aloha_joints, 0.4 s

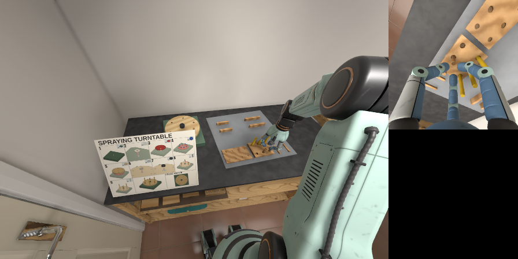R joints 33 28 103 6 42 -47, 403 -270 97, 1 -1 -100, 98 18 0, 19, tips 0 -17 147, 15 9 146, -15 9 146. Torso joints 274. Base. Camera 50 199 692, 66 -10 -74, -14 -99 0
[0.572, 0.481, 1.798, 0.105, 0.739, -0.820, 0.14, 0.000, -0.017, 0.147, 0.015, 0.009, 0.146, -0.015, 0.009, 0.146, 0.274, 0.000, 0.000, 0.000]

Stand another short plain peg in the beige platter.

[0.567, 0.541, 1.810, 0.113, 0.666, -0.827, 0.14, 0.000, -0.018, 0.147, 0.016, 0.009, 0.146, -0.016, 0.009, 0.146, 0.274, 0.000, 0.000, 0.000]
